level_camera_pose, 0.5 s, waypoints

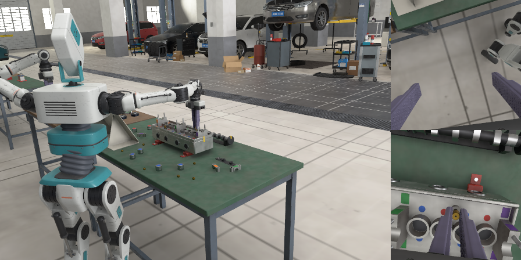R -25 622 2017, 0 100 0, 64 0 -77, 13. L -894 412 2053, 0 100 0, 53 0 -85, 128. Base. Camera 763, -1 30 95, 100 5 0
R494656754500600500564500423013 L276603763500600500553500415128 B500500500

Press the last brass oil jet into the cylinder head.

R494659754501600500564500423000
